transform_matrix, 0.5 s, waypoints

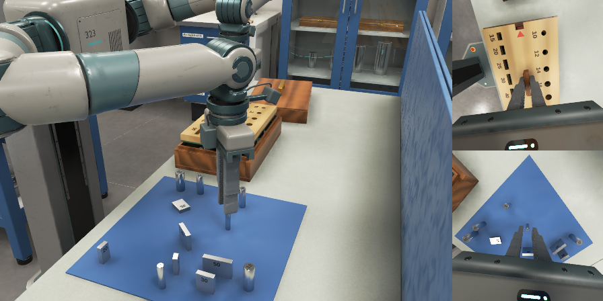R 581 -309 64, 0 0 -100, 62 -78 0, 22. L 475 26 102, 0 0 -100, 100 -2 0, 14. Base. Camera 788 -891 484, -30 84 -45, 94 34 0
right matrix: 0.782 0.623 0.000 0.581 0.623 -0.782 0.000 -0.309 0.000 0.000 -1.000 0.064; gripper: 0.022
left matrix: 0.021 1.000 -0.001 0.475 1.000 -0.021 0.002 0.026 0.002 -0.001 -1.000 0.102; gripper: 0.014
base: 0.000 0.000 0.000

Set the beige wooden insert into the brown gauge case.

left matrix: 0.021 1.000 -0.001 0.474 1.000 -0.021 0.001 0.026 0.001 -0.001 -1.000 0.097; gripper: 0.000
